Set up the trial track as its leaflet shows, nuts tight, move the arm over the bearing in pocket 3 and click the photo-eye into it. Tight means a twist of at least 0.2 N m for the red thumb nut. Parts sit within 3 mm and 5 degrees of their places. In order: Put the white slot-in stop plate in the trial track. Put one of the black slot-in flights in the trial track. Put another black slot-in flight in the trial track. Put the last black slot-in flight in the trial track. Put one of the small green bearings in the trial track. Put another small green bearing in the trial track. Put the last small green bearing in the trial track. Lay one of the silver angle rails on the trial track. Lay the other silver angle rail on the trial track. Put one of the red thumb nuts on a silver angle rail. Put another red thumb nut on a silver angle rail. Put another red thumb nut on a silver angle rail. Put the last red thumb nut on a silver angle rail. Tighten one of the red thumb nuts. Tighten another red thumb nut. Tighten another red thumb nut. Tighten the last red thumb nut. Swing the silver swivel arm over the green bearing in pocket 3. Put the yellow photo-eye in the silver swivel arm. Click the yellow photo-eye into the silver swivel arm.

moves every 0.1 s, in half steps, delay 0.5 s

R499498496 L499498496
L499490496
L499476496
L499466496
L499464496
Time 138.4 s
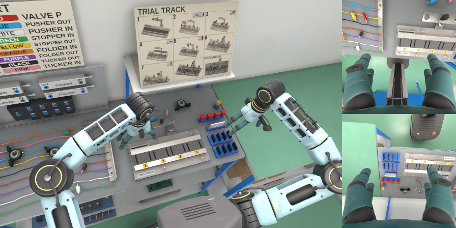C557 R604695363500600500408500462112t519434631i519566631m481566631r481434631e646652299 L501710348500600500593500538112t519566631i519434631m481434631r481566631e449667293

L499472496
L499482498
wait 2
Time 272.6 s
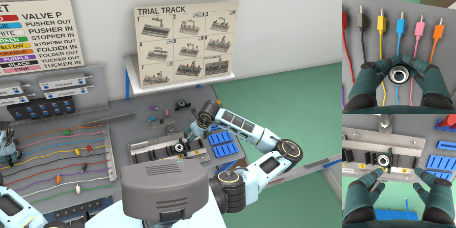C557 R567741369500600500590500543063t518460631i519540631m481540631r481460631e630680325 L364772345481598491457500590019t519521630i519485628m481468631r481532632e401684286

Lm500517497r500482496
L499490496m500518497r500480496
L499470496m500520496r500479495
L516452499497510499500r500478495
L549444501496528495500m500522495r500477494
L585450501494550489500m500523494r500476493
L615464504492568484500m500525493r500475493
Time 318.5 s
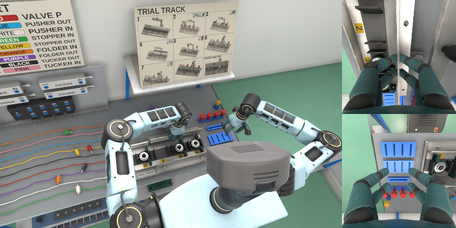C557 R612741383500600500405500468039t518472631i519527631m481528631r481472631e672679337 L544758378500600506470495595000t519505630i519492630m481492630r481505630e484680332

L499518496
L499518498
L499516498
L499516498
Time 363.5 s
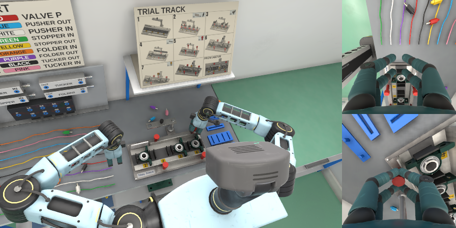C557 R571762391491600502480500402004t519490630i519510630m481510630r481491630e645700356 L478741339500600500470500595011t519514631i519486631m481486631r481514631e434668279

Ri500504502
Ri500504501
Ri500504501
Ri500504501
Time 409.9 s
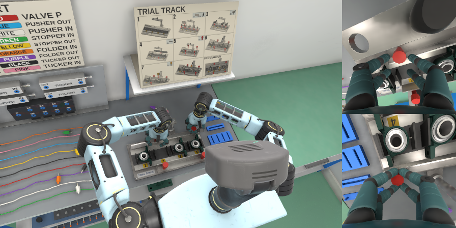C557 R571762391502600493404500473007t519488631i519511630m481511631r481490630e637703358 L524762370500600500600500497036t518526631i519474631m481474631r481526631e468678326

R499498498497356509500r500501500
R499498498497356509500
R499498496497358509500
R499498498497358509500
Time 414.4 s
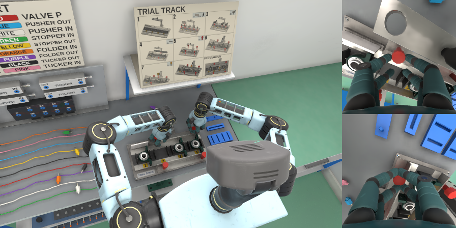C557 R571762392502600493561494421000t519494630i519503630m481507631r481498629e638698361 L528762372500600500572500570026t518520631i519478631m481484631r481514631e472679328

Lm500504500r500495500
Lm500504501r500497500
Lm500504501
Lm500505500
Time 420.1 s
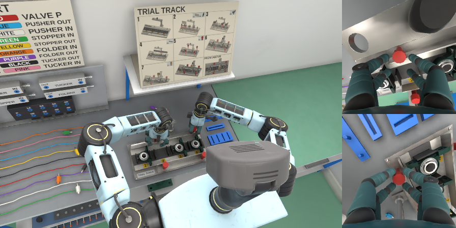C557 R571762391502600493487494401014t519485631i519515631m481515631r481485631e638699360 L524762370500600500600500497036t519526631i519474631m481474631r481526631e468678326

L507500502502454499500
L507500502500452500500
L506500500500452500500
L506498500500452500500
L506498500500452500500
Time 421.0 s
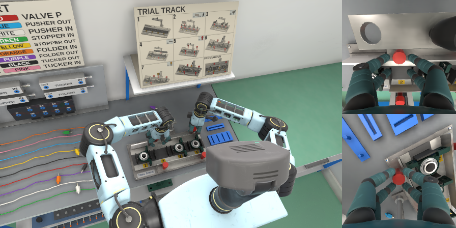C557 R571762391502600493487494401014t519485631i519515631m481515631r481485631e638699360 L526762371500600500592500538036t519526631i519474631m481474631r481526631e470679327

L504498499502468499500
L501498497500482500500
L499498498
hold
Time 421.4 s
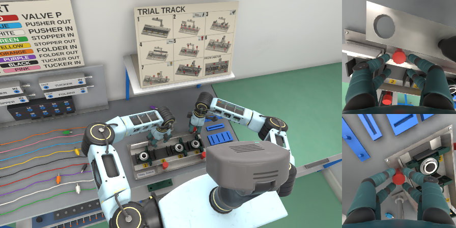C557 R571762391502600493487494401014t519485631i519515631m481515631r481485631e638699360 L527762372500600500579500561036t519526631i519474631m481474631r481526631e471680327

hold
hold
hold
hold
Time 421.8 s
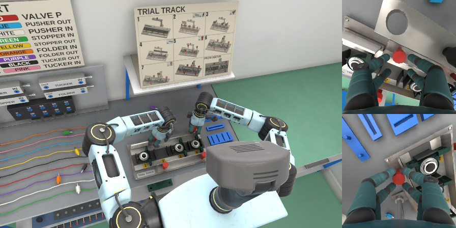C557 R571762391502600493487494401014t519485631i519515631m481515631r481485631e638699360 L528762372500600500572500570036t519526631i519474631m481474631r481526631e471680327

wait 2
L497500499t500496500i500505500m500505500r500495500
hold
Lt500496500i500505500m500505500r500495500
Lt500496500i500505500m500505500r500495500
Lt500496500i500505500m500505500r500495500
L499498496t500501500i500505500m500505500r500495500
Li500499500m500505500r500495500
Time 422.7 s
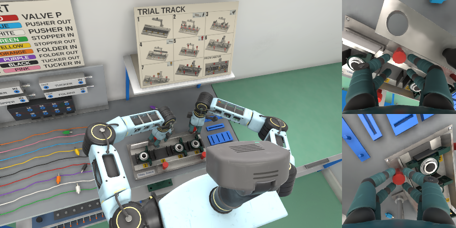C557 R571762391502600493487494401014t519485631i519515631m481515631r481485631e638699360 L527762372500600500572500570029t519522631i519478631m481478631r481522631e471680327

Li500499500m500505500r500495500
Lm500505500r500495500
Lm500505500r500495500
Lm500505500r500495500
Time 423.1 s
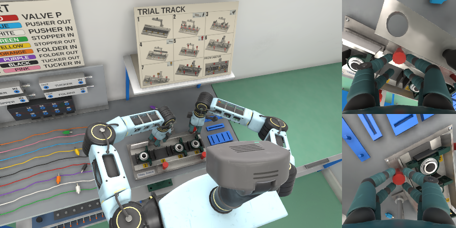C557 R571762391502600493487494401014t519485631i519515631m481515631r481485631e638699360 L527762372500600500572500570025t519522631i519480632m481484631r481517631e471680327

Lm500505500r500495500
Lm500505500r500495500
Lt500495499i500508498m500507497r500493497
Lt500484494i500525489m500522487r500478487
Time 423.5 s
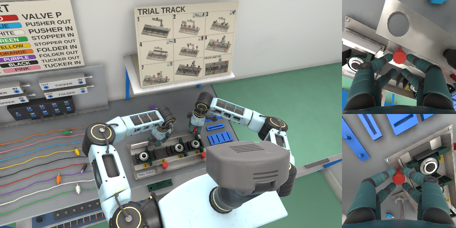C557 R571762391502600493487494401014t519485631i519515631m481515631r481485631e638699360 L527762372500600500572500570027t519523631i519479631m481489631r481511631e471680327

Lt500474488i500538478m500534474r500466474
L499498496500508500500t500472486i500540473m500536470r500464470
L496498495500522500500i500540474e501492502
L496498493500534500500r500465471
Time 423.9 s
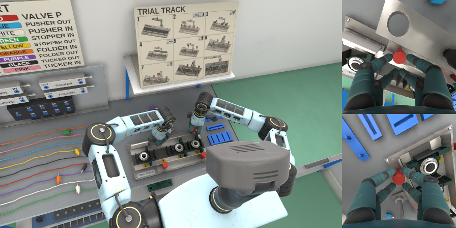C557 R571762391502600493487494401014t519485631i519515631m481515631r481485631e638699360 L527762372500600500572500570023t519521631i519481631m481494631r481506631e471680327

L494498494502542499500m500535471
L493498492502546499500
L493498492502548499500
L493498492500548500500
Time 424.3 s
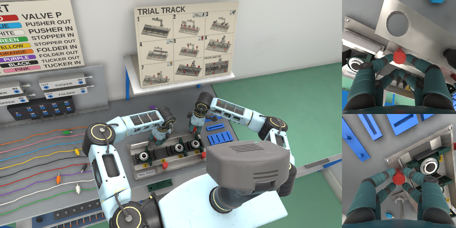C557 R571762391502600493487494401014t519485631i519515631m481515631r481485631e638699360 L527762372500600500574500567020t519519630i519483630m481496630r481505630e471680327

L492498494500548500500
L494498494500540500500
hold
hold
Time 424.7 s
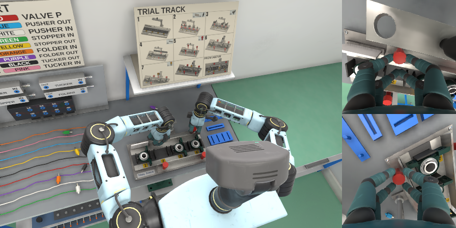C557 R571762391502600493487494401014t519485631i519515631m481515631r481485631e638699360 L526762371500600500588500547020t519519630i519483630m481496630r481505630e470679327

hold
hold
hold
L496498495500516500500
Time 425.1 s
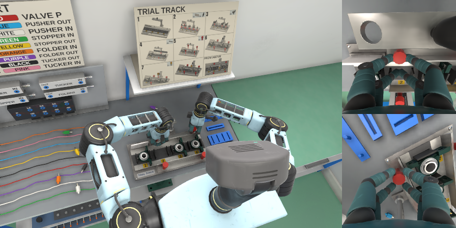C557 R571762391502600493487494401014t519485631i519515631m481515631r481485631e638699360 L525762371500600500597500525020t519519630i519483631m481496630r481505630e469678327

L494498496500530500500
L492498494500542500500
L492498494500546500500
L494498494499534498500
hold
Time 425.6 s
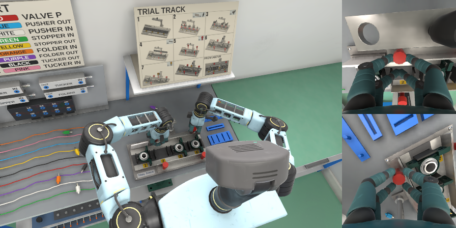C557 R571762392502600493487494401014t519485631i519515631m481515631r481485631e638699360 L525762371500600500597500524020t519519630i519483631m481496630r481505630e469678327

hold
L498498494500502500500
hold
hold
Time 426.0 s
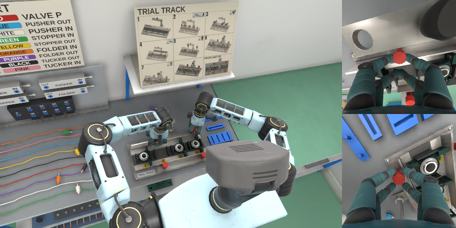C557 R571762392502600493487494401014t519485631i519515631m481515631r481485631e638699360 L524762371500600500600500502020t519519630i519483631m481496630r481505630e468678326

hold
hold
hold
Lt500482493i500528486m500525484r500475484
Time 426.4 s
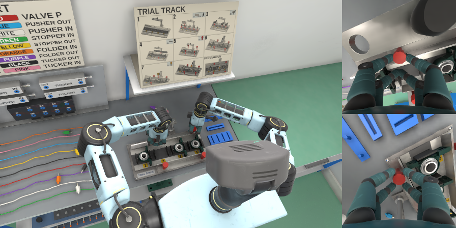C557 R571762392502600493487494401014t519485631i519515631m481515631r481485631e638699360 L524762370500600500600500497020t519519630i519483630m481496630r481505630e468678326

Lt500496499i500507498m500506497r500494497
Lt500502500i500498500m500498500r500502500
Lt500503500i500497500m500497500r500503500
L501498496t500506500i500494500m500492500r500508500
Lt500510501i500491500m500483501r500517501
Lt499506501i500495500m500483501r500516501
Lt499500500
Lt500496500r500506500
hold
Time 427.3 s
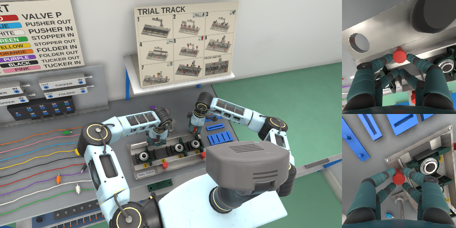C557 R571762391502600493487494401014t519485631i519515631m481515631r481485631e638699360 L524762370500600500600500497028t519524630i519479631m481491630r481509630e468678326

hold
hold
L503498491500488500500
L508498485500474500500
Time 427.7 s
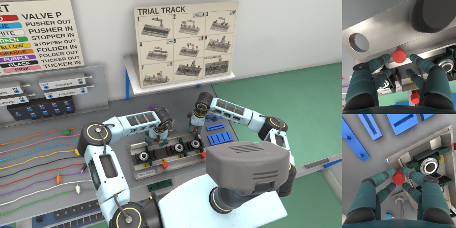C557 R571762391502600493487494401014t519485631i519515631m481515631r481485631e638699360 L524762370500600500600500497037t519527631i519474631m481475631r481525631e468678326

L512498479502464499500
L513500477502460499500
L513500477500458500500
L511500477500460500500
L509498484500472500500
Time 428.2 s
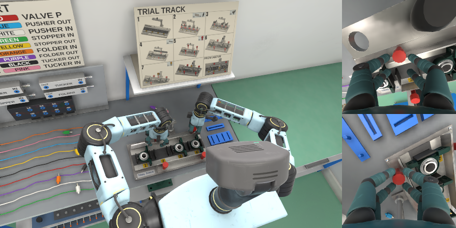C557 R571762391502600493487494401014t519485631i519515631m481515631r481485631e638699360 L524762369500600500600500502036t519526631i519474631m481474631r481526631e468678326

L505498490500484500500
hold
hold
hold
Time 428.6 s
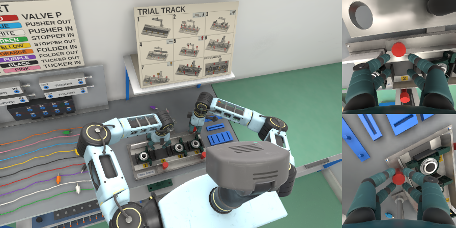C557 R571762391502600493487494401014t519485631i519515631m481515631r481485631e638699360 L527762366500600500596500527035t519526631i519474631m481474631r481526631e468678326

hold
L509500509t500495500i500505500m500505500r500495500
L516500522
L510498524t500498499i500504499m500505499r500496499
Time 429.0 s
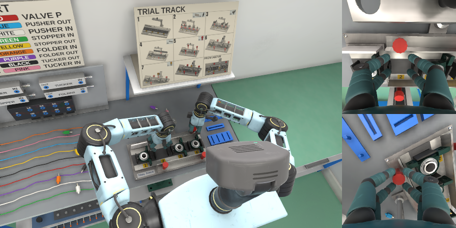C557 R571762391502600493487494401014t519485631i519515631m481515631r481485631e638699360 L527762365500600500595500531035t519526631i519474631m481474631r481526631e468678326

L500500519t500495499i500509498m500513497r500490498
L491500511t500494498i500510497m500512496r500489497
L487498511t500493499i500511497m500510497r500490497
L488498515t500503502i500500501m500494502r500505502
L491498518t500505502i500498501
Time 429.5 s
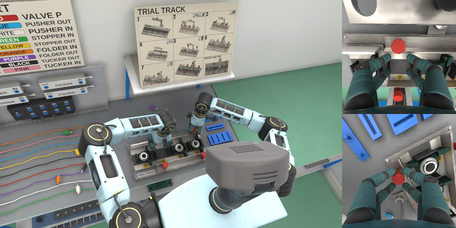C557 R571762391502600493487494401014t519485631i519515631m481515631r481485631e638699360 L529762368500600500595500531027t519522631i519478631m481478631r481522631e470679327

L494500519r500508502
L496500518
L499498515
L503498514i500504499
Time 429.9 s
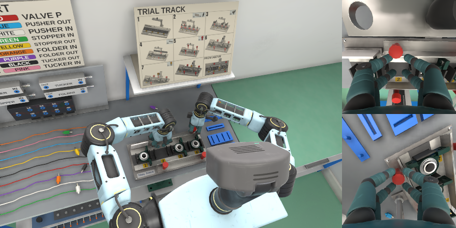C557 R571761391502600494487494401014t519485631i519515631m481515631r481485631e638699360 L527762369500600500595500532019t519516629i519480630m481488628r481512628e470679327

L504498513
L504498511i500505499
L484500501i500506499
L463500489i500507499
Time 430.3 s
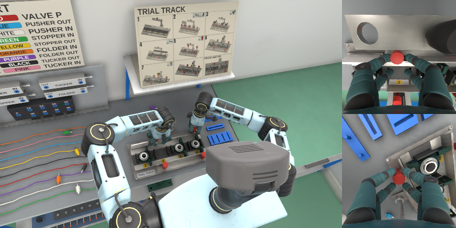C557 R571762392502600493487494401014t519485631i519515631m481515631r481485631e638699360 L526762373500600500595500531029t519521631i519476632m481479631r481521631e471679327

L465498484
L480498484i500501500
L499498485i500498500
L508500485t499497499
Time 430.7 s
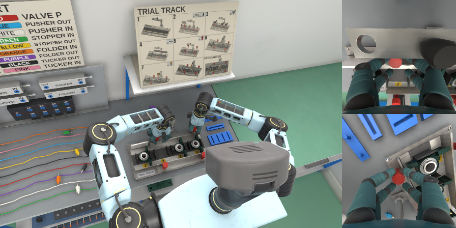C557 R571762391502600493487494401014t519485631i519515631m481515631r481485631e638699360 L526762375500600500595500531028t519521631i519476632m481479631r481521631e472680328

L509500482t499496499
L508500478t499496499
L505500477t499495499
L503500476
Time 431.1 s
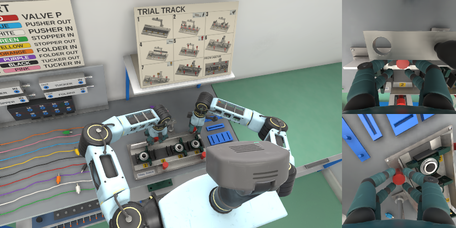C557 R571762391502600493487494401014t519485631i519515631m481515631r481485631e638699360 L523762373500600500595500531027t519524632i519481631m481479631r481521631e468679326

L499500477t499494499
L494500477
L491498480t500493498
L489500480
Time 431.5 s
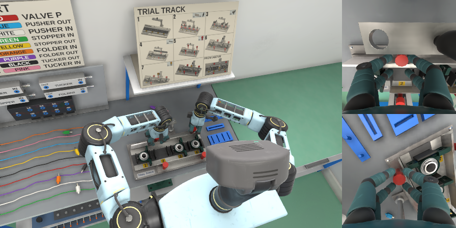C557 R571762392502600493487494401014t519485631i519515631m481515631r481485631e638699360 L524762371500600501595500531028t519524632i519479631m481479631r481521631e468679326

L489500487t500493498
Lt500493498
hold
hold
